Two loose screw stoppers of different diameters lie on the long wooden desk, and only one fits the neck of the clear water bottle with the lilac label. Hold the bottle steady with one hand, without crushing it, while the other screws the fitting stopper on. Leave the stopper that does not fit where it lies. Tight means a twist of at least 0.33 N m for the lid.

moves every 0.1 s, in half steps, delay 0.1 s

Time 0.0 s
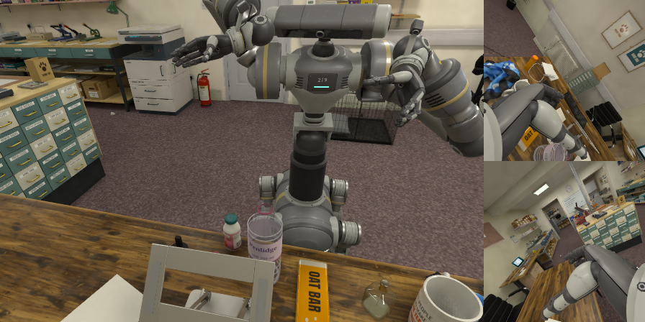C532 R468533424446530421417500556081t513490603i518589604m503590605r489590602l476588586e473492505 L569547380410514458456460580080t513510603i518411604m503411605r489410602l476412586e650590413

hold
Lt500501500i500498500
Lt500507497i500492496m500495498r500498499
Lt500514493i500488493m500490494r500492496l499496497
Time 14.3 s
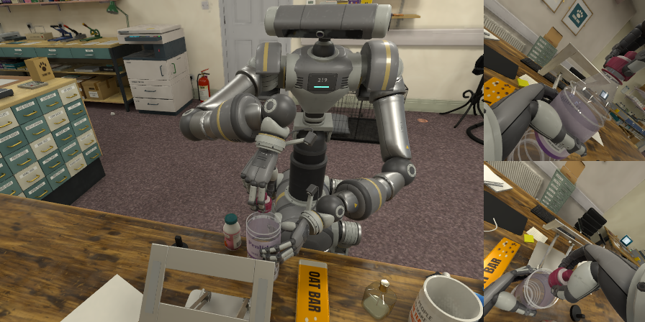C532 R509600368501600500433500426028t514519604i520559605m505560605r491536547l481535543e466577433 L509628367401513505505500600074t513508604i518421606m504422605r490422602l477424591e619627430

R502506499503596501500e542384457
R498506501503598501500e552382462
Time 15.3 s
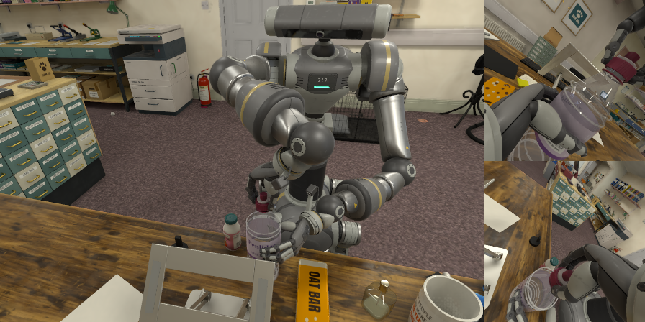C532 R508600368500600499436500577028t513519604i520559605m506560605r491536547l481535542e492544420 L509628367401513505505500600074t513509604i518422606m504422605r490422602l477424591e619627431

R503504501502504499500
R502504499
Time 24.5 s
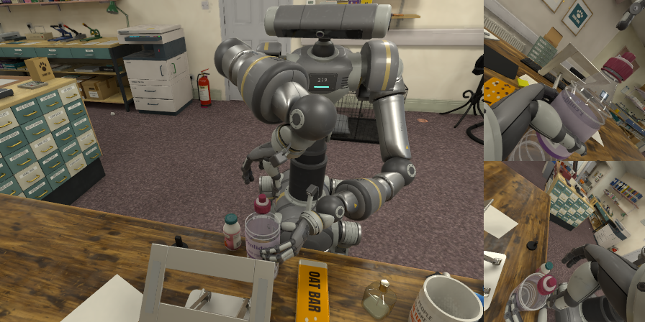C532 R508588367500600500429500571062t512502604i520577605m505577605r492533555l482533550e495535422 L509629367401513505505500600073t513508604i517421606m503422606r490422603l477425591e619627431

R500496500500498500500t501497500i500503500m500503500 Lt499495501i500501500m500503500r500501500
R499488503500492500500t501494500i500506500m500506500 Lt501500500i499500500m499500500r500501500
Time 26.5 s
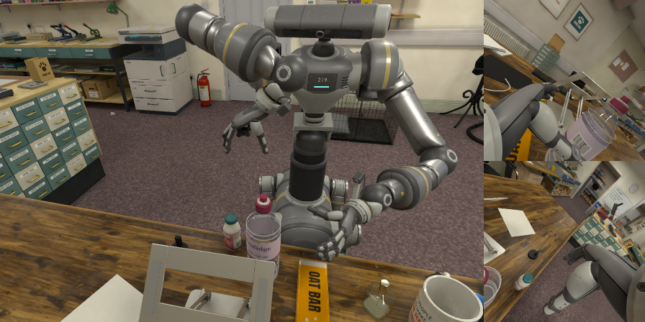C532 R500582396501600500402501517080t513493604i520586605m505585605r492533555l482533550e470517446 L536619366401513506506500600080t513527593i518395594m503395595r489394592l476399574e646617429

hold
hold
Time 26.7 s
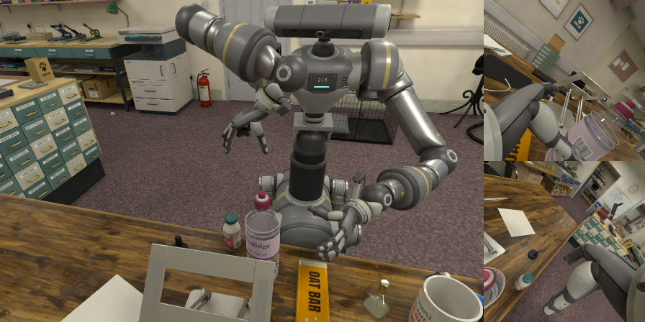C532 R500582396501600500402501518080t513493604i520586605m505585605r492533555l482533550e470517446 L536619365401513506506500600080t513527593i518395594m503395595r489394592l476399574e646617429

hold
hold
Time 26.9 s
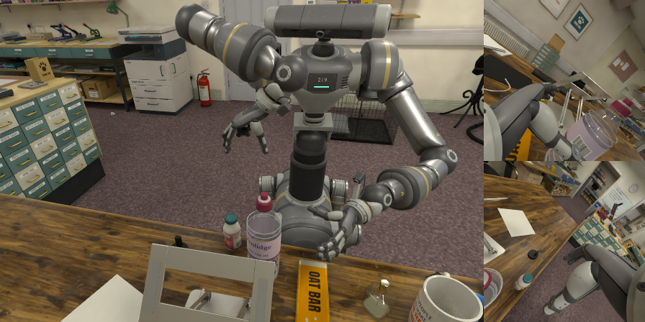C532 R500582396501600500402501518080t513493604i520586605m505585605r492533555l482533550e470517446 L536619365401513506506500600080t513527593i518395594m503395595r489394592l475399574e646617429

hold
hold
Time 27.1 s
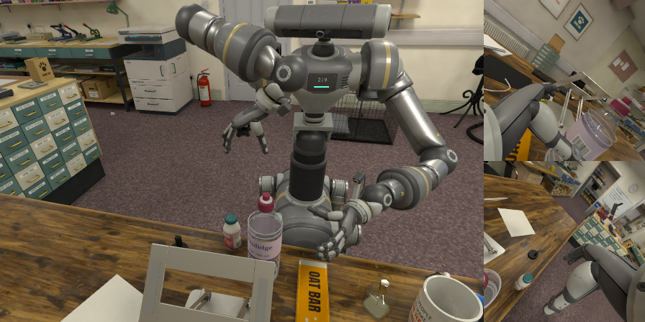C532 R500582396501600500402501518080t513493604i520586605m505585605r492533555l482533550e470517446 L536619365401513506506500600080t513527593i518395594m503395595r489394592l475399574e646617429

hold
hold
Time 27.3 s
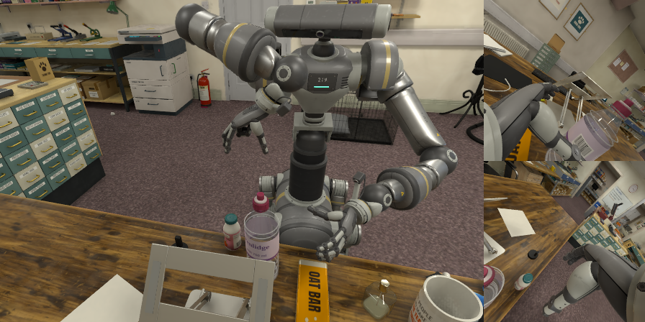C532 R500582396501600500402501518080t513493604i520586605m505585605r492533555l482533550e470517445 L536619365401513506506500600080t513527593i518395594m503395595r489394592l475399574e646617429

hold
hold
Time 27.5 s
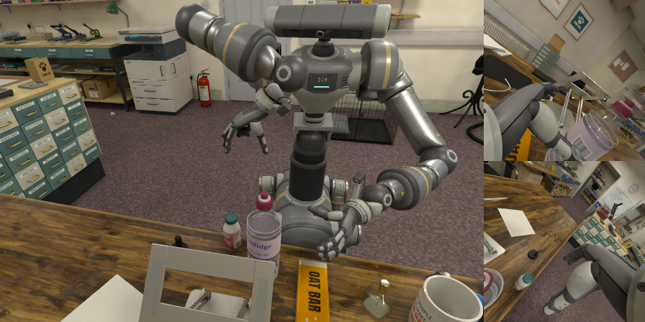C532 R500582396501600500402501518080t513493604i520586605m505585605r492533555l482533550e470517445 L536619365401513506506500600080t513527593i518395594m503395595r489394592l475399574e646617429

hold
hold
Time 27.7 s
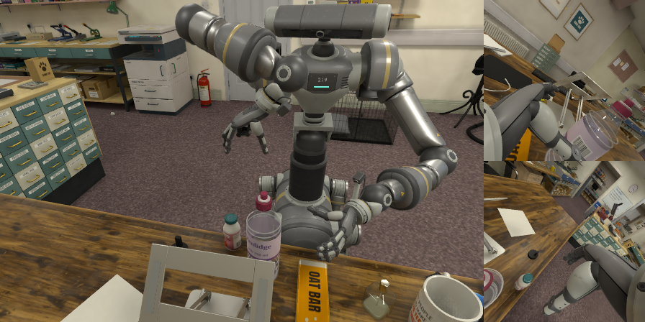C532 R500582396501600500402501518080t513493604i520586605m505585605r492533555l482533550e470517445 L536619365401513506506500600080t513527593i518395594m503395595r489394592l475399574e646617429

hold
hold
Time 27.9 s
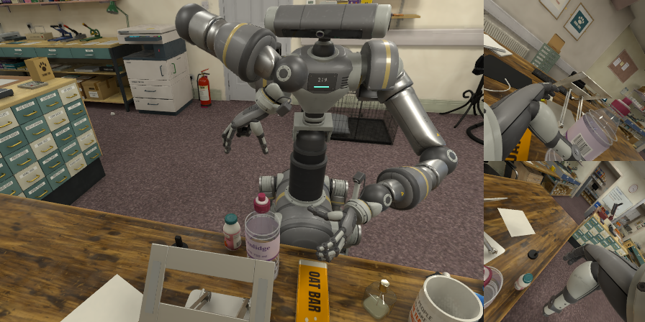C532 R500582396501600500402501518080t513493604i520586605m505585605r492533555l482533550e470517445 L536619365401513506506500600080t513527593i518395594m503395595r489394592l475399574e646617429

hold
hold
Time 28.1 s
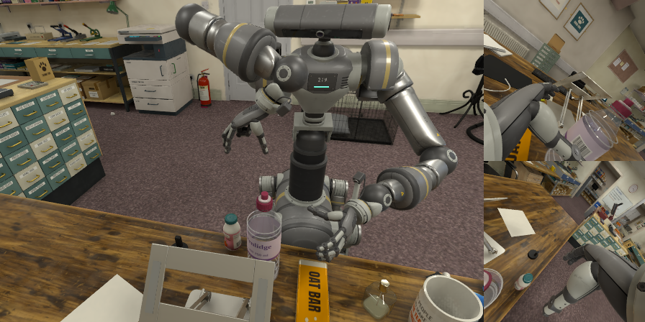C532 R500582396501600500402501518080t513493604i520586605m505585605r492533555l482533550e470517445 L536619365401513506506500600080t513527593i518395594m503395595r489394592l475399574e646617429

hold
hold
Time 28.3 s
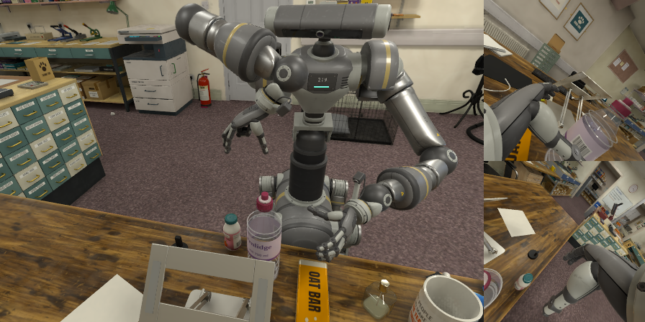C532 R500582396501600500402501518080t513493604i520586605m505585605r492533555l482533550e470517445 L536619365401513506506500600080t513527593i518395594m503395595r489394592l475399574e646617429

hold
hold
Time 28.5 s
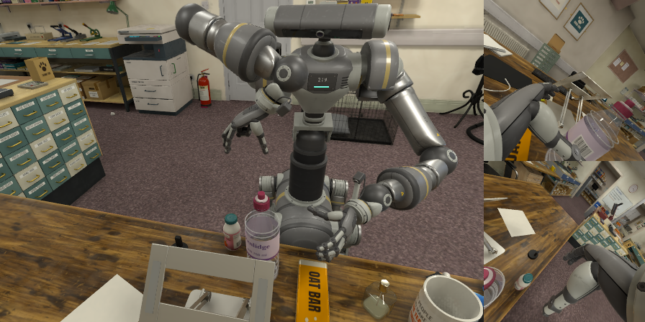C532 R500582396501600500402501518080t513493604i520586605m505585605r492533555l482533550e470517445 L536619365401513506506500600080t513527593i518395594m503395595r489394592l475399574e646617429

hold
hold
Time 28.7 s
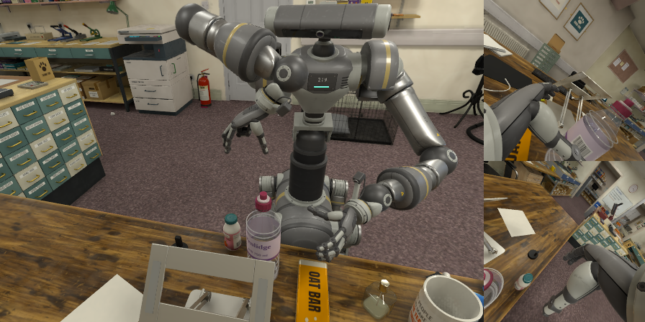C532 R500582396501600500402501518080t513493604i520586605m505585605r492533555l482533550e470517445 L536619365401513506506500600080t513527593i518395594m503395595r489394592l475399574e646617429

hold
hold
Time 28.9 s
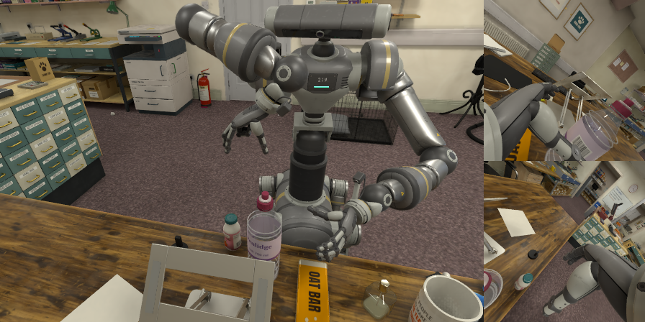C532 R500582396501600500402501518080t513493604i520586605m505585605r492533555l482533550e470517445 L536619365401513506506500600080t513527593i518395594m503395595r489394592l475399574e646617429

hold
hold
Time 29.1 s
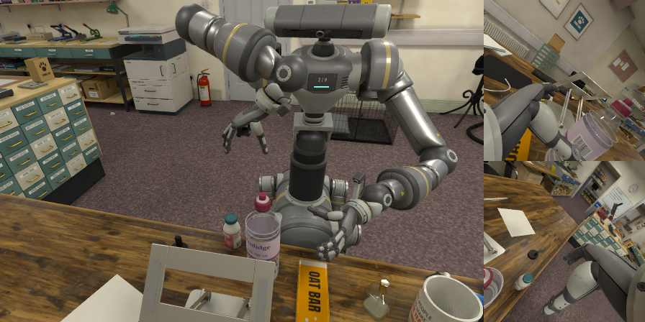C532 R500582396501600500402501518080t513493604i520586605m505585605r492533555l482533550e470517445 L536619365401513506506500600080t513527593i518395594m503395595r489394592l475399574e646617429

hold
hold
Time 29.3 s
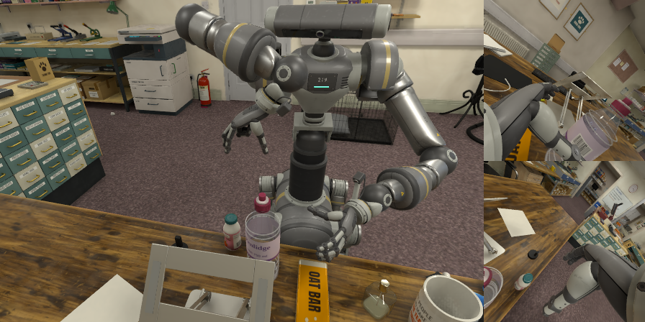C532 R500582396501600500402501518080t513493604i520586605m505585605r492533555l482533550e470517445 L536619365401513506506500600080t513527593i518395594m503395595r489394592l475399574e646617429

hold
hold
